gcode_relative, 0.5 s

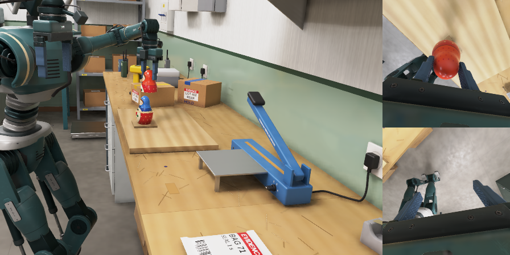R 313 -365 1222, 0 0 -100, 0 -100 0, 110. L 367 314 1111, 0 0 -100, 88 -47 0, 52. Base. Camera 813 -1259 1373, -15 95 -28, 98 17 5

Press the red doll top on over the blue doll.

T2 G91 G1 X-4.9 Y-37.1 Z-0.5 A0.0 B-0.1 C4.5 S40.4
